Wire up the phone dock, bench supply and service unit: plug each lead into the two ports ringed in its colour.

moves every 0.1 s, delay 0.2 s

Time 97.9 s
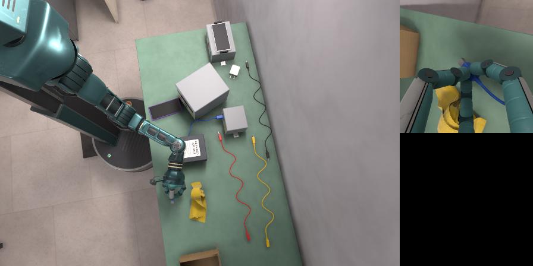C579 R477800237490571430511571570005t500496648i513507650m488507649e420762325

R483483529498495498500
R481481535497495498500t500511492i477487484m522487485
R480485539498496499500t500508495i472484479m527484479
R480489541t500509494i468482473m532482473
R482490542501499501500
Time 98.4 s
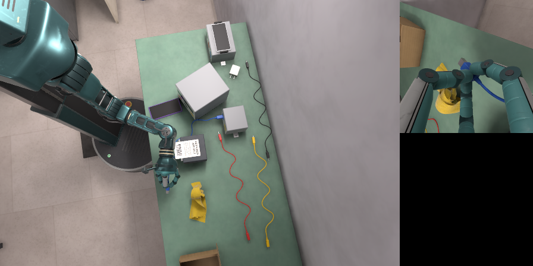C579 R470792251497568427506573568004t500502643i513507650m488507650e407764333

R484492544501499502500t500507495m531482474
R486493545502499503500t500505496i469483474
R487492546502499504500t500505497i469483475m530483475
R488490547503497505500t500504497i470483475
R490488547503495506500i469484475m530484475
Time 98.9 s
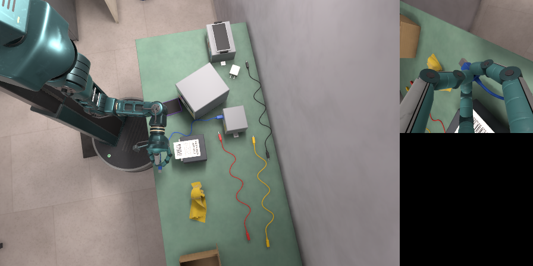C579 R463786274498569428503572569004t500503642i513507650m488507650e392764337

R492485546503493505500i469484476m530484476
R495481545502491504500i469484475m530484475
R499476542501488504500i469484475m531484475
R504471538499486502500i468484474m531484474
R509466532497486500500t500504498i468484474m532484474
